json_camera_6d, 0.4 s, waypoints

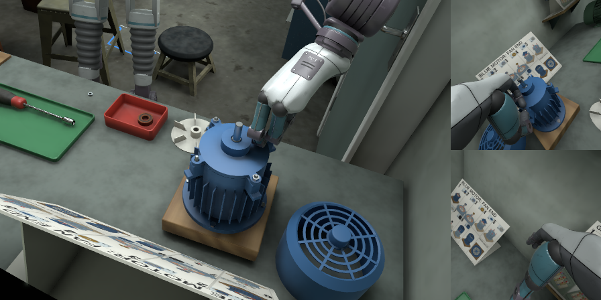R -411 -180 446, -12 67 74, -4 74 -67, 119, tips 21 -14 152, 30 130 154, 6 130 155. L 77 -21 635, -17 70 69, 61 -48 63, 2, tips 24 -44 133, 26 -76 136, 9 -56 78. Base. Camera 621, 12 -67 -73
{"right": {"position": [-0.411, -0.180, 0.446], "rotation": [0.992, 0.106, 0.064, -0.035, 0.737, -0.675], "gripper": 0.119, "thumb": [0.021, -0.014, 0.152], "index": [0.030, 0.130, 0.154], "middle": [0.006, 0.130, 0.155]}, "left": {"position": [0.077, -0.021, 0.635], "rotation": [-0.773, -0.530, 0.349, 0.612, -0.476, 0.632], "gripper": 0.002, "thumb": [0.024, -0.044, 0.133], "index": [0.026, -0.076, 0.136], "middle": [0.009, -0.056, 0.078]}, "base": [0.000, 0.000, 0.000]}

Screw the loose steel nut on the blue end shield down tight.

{"right": {"position": [-0.411, -0.180, 0.446], "rotation": [0.992, 0.106, 0.064, -0.035, 0.737, -0.675], "gripper": 0.119, "thumb": [0.021, -0.014, 0.152], "index": [0.030, 0.130, 0.154], "middle": [0.006, 0.130, 0.155]}, "left": {"position": [0.077, -0.024, 0.633], "rotation": [-0.960, -0.269, 0.078, 0.243, -0.661, 0.710], "gripper": 0.002, "thumb": [0.024, -0.043, 0.134], "index": [0.026, -0.075, 0.136], "middle": [0.009, -0.054, 0.088]}, "base": [0.000, 0.000, 0.000]}
